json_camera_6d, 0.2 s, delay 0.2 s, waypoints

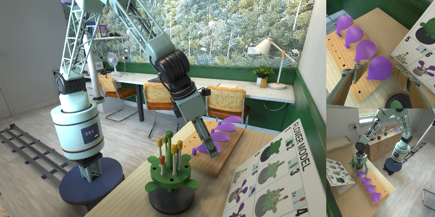R 177 140 664, 44 80 40, 11 39 -91, 105. Camera 493, -4 -93 -37
{"arm": {"position": [0.177, 0.140, 0.664], "rotation": [0.892, -0.445, -0.082, 0.112, 0.393, -0.913], "gripper": 0.105}}

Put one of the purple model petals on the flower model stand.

{"arm": {"position": [0.184, 0.159, 0.674], "rotation": [0.895, -0.437, -0.090, 0.100, 0.393, -0.914], "gripper": 0.105}}
